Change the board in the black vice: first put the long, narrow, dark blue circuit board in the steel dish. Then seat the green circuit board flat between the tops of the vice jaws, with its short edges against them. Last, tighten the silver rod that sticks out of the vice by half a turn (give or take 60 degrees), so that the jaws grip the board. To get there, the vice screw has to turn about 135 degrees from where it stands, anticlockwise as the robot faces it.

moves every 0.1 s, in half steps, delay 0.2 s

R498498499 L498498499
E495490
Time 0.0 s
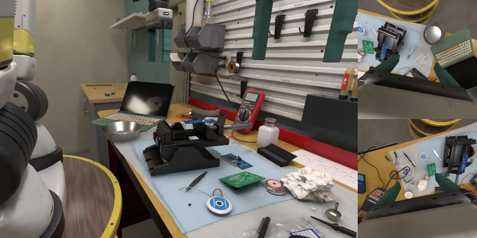C517 R543501335500600500452500588110e460438305 L482505432500600500452500588110e400436398

E483467
E470441
E463427
E468436
hold
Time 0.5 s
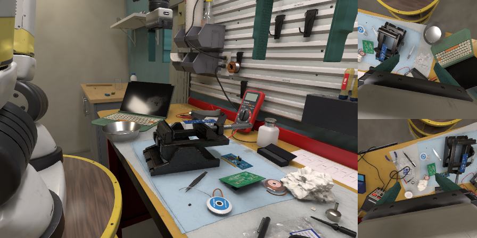C517 R543501335500600500452500588110e460438305 L482505432500600500452500588110e401436398

hold
hold
hold
hold
hold
hold
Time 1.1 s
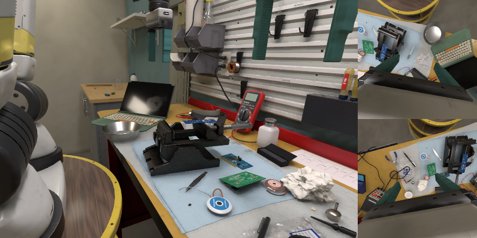C517 R543501335500600500452500588110e460438305 L482505432500600500452500588110e401436398

R497524512500500500472 L512516483499502502460
R496552524 L527532464498506504460
R496572533 L539544449498508504460
R497582538 L544552443498508506500
R496586540 L546556439498510506460
R495588541 L547556437498510506476
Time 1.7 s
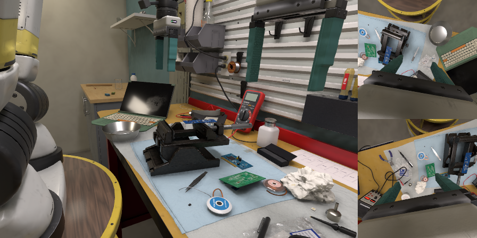C517 R542519343499600500452500588110e462438307 L492516420495600499458499591060e409437399

R495588541 L547554437496508505500
R495588541 L549554438496510505500
R495588541 L549552438498510506500
R496588540 L546550439498508504500
R496586540501498498500 L538544447497508503500
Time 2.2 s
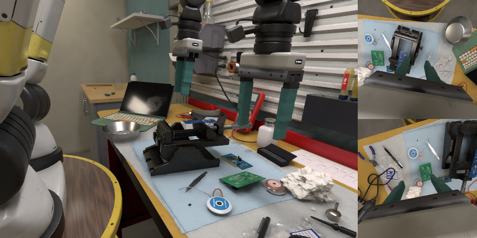C517 R542542354499600500452500588082e471441313 L505530404489599497465499594046e426441400

R496584540 L531534459497506503500
R496574535 L517518477
R497558527
R495530515
hold
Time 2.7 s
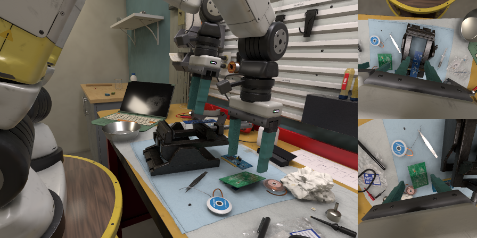C517 R541564364500600500452500587082e481447322 L512538395487599496469500595046e436445399

R498498499
hold
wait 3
R498496499 L496498500
hold
hold
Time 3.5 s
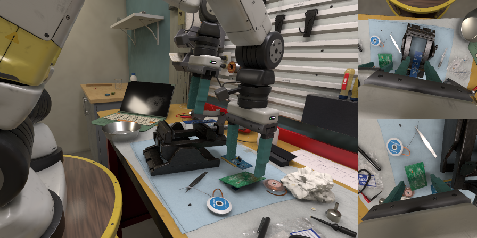C517 R541565364500600500451500587082e481447322 L512538395487599496469500595046e436444399

hold
R496526498 L496522498500502500500
R496550498 L494542498
R496552498 L496542498
R496542498 L496532498
